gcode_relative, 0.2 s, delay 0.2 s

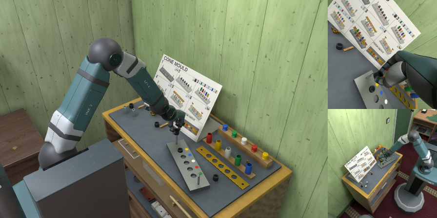R 148 -530 991, 0 -1 -100, 13 -99 1, 7, tips 16 32 124, 15 63 125, 7 44 65. Base. Camera -685 149 1918, 64 -47 -60, -60 -80 -1

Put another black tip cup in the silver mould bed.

G91 G1 X-20.3 Y5.1 Z-31.6 A0.0 B-0.2 C-2.1 S0.0
